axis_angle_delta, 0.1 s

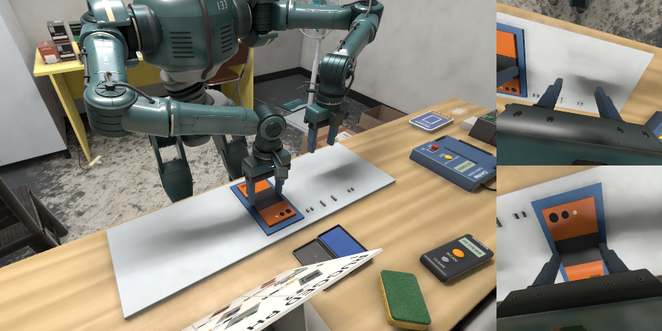R 446 -1 42, 0 0 -100, 0 -100 0, 73. L 420 199 114, 0 0 -100, 0 100 0, 61. Base. Camera 869 -296 533, -68 40 -61, 51 86 -1

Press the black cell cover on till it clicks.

right position: 0.0 0.0 0.0; gripper: 5.8
left position: 0.0 0.0 0.0; rotation: 0.50 -0.77 -0.40 0.1
